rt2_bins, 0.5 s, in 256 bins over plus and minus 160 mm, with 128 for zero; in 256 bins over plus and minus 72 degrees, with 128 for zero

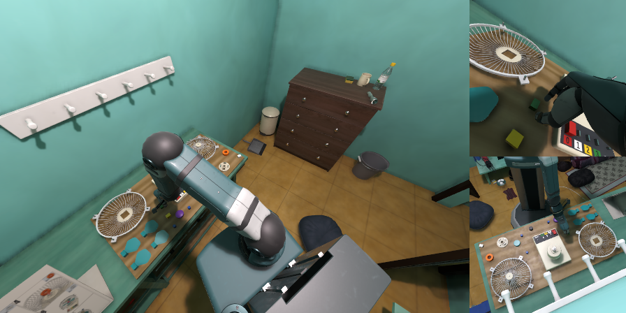R 523 273 838, -4 18 -98, 97 25 0, 17, tips 15 24 124, 15 69 125, 7 43 74. Base. Camera 5 131 1666, 54 -35 -77, -54 -84 0

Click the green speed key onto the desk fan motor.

0 133 142 107 127 128 131 217 128 131 128 128 125 128 128 128 128 128 128 128
